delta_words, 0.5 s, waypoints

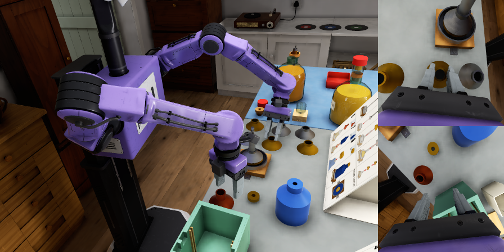R 46 619 601, 0 100 0, 65 0 -76, 57. L 253 723 956, -30 84 -46, -85 -1 53, 30. Base. Camera 768, -6 55 83, 99 11 0

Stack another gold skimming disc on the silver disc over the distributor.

R right 0 L left 13 up 72 near 23 cw 1 close 10 B500500500
